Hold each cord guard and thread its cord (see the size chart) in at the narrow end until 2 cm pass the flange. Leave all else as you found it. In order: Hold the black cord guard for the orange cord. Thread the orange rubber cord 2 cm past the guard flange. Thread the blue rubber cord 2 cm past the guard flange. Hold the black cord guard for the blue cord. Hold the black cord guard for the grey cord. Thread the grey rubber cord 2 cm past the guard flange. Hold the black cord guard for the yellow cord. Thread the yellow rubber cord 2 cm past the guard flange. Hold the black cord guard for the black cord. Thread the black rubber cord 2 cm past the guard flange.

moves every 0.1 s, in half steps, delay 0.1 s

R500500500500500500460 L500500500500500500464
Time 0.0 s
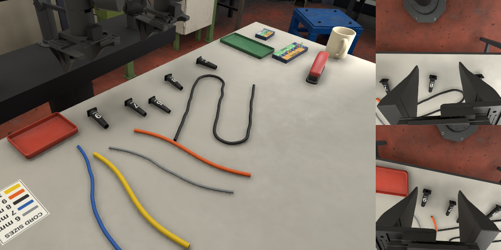C540 R435599422500600500561500579075 L476598471499600499561501579075

R509500483499500498460 L494500485
R524502457498500497469 L484498461496500498500
R542508428494500490500 L475502431492502493500
R553516408490500483500 L467508413487504489500
R560520399487498477500 L463514402483506487500
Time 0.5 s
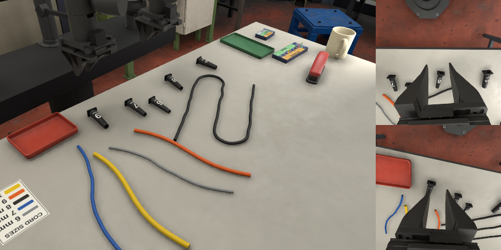C540 R441600412505600498561499579028 L472599461503600495562502579039

R561522396487498477500 L462516397480506486500
R560524395487498477500 L462518397480506486500
R561524392486498476500 L462520397480506486500
R559524393486500476500 L462520400480506486500
R559524393486500476500 L462520400480506486500
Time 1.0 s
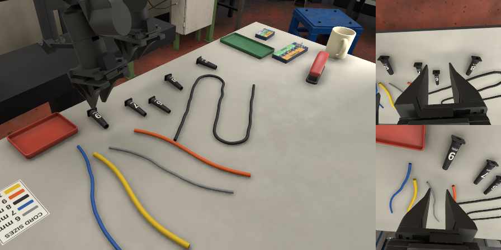C540 R456605387525596487559495580028 L463603436514597479566507575039

R560524395487498477500 L462522400480506486500
R560524395487498477500 L462522397479506487500
R553522408488498479500 L462526400480506486500
R539518427490500483500 L461528403480504486500
R526512453494500490500 L464530417483504487500
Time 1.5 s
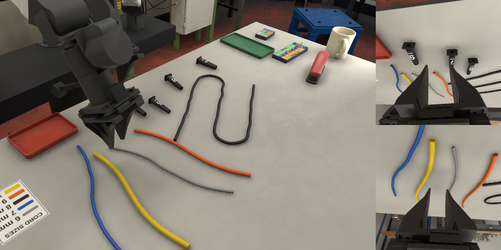C540 R470611363543588477557493582028 L454608411524589461571511570039

L473532440487504489500
R505504493 L485524465492502493500
L493514483
hold
hold
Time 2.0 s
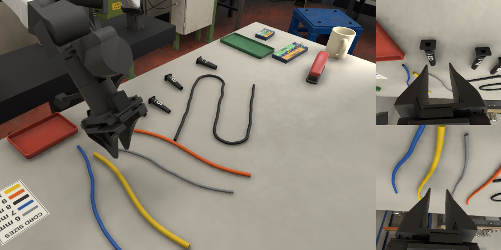C540 R472612359545586476558493581028 L450612400529584453573512567039

L493504495496502498500
L486508492494502497500
L485516495494502497500
L485518495494502497500
L486518492491502496500
L488516491491502496500
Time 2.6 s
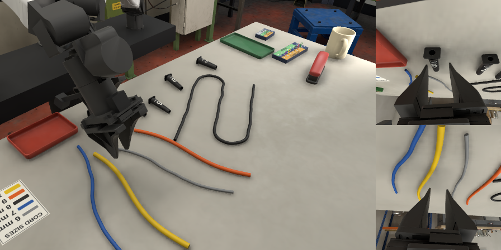C540 R472612359545586476558493581028 L447617399530581450574513566039

L492510493
L495506496496502498461
hold
L494504497
hold
